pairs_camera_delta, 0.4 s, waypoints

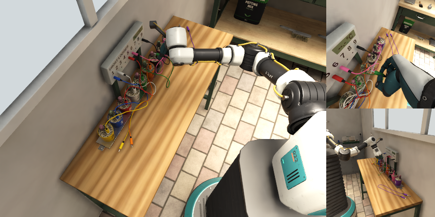R -12 -229 1131, -46 51 73, 39 -62 68, 1, tips 18 35 106, 19 55 107, 7 46 62, -10 44 56, -22 42 50. Base. Camera 1064, -1 -51 -86

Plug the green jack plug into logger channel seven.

position x=+1 y=-1 z=+1 rotation rx=+0.0 ry=-0.1 rz=+0.1 grip=-1 thumb thumb_x=+1 thumb_y=+9 thumb_z=-5 index index_x=+2 index_y=-9 index_z=-6 middle middle_x=+0 middle_y=+0 middle_z=+0 ring ring_x=+0 ring_y=+0 ring_z=+0 little little_x=+0 little_y=+0 little_z=+0 | base forward=+28 left=+13 turn_left=-3.1
